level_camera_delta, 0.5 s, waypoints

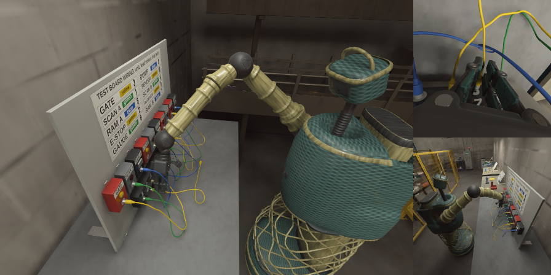R -194 731 614, -11 93 -36, -12 -37 -92, 12. Base. Camera 831, 1 58 81, 100 -2 0

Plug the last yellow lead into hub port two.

R479500503500500500494 B500500500
